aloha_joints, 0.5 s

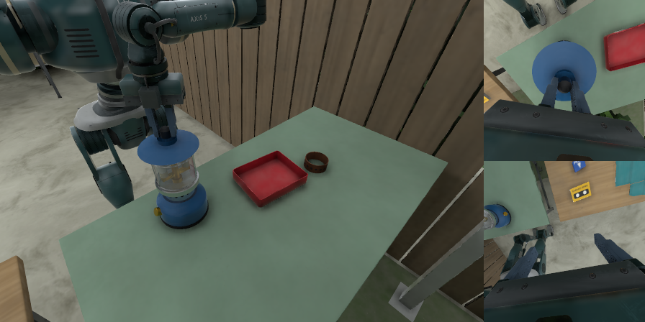R joints 154 -12 118 104 30 75 114, 323 -446 453, 0 0 -100, 0 -100 0, 110. L joints 97 13 -91 96 97 -90 -134, 408 -17 281, 0 0 -100, 61 79 1, 25. Torso joints 434. Base. Camera 858 -179 570, -58 50 -65, 65 76 0
[1.691, 0.223, -1.580, 1.683, 1.686, -1.579, -2.338, 0.23, 2.683, -0.213, 2.066, 1.811, 0.519, 1.317, 1.986, 1.00, 0.434, 0.000, 0.000, 0.000]

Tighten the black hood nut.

[1.691, 0.225, -1.580, 1.684, 1.686, -1.580, -2.339, 0.37, 2.682, -0.213, 2.066, 1.811, 0.519, 1.317, 1.986, 1.00, 0.434, 0.000, 0.000, 0.000]
